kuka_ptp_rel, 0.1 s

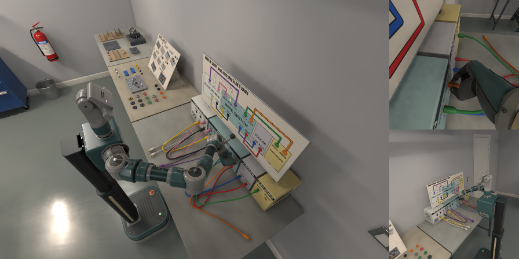R joints 91 42 -108 85 -126 81 -15, 667 -273 978, 56 10 -82, -15 -96 -22, 0, tips 8 37 123, 16 59 125, 7 45 63, -10 43 56, -22 41 51. Torso joints 751. Base. Camera 158 -684 1979, 31 57 -76, 88 -48 1

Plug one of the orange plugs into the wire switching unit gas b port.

PTP_REL {A1 0.12, A2 0.51, A3 -0.03, A4 0.85, A5 -0.13, A6 0.23, A7 0.25}
GRIP(0.0)
SET_thumb({thumb_x -2.7, thumb_y -10.6, thumb_z 3.6})
SET_index({index_x -2.0, index_y 11.1, index_z 4.1})
SET_base({forward 0.3, left 0.0, turn_left 0.07})
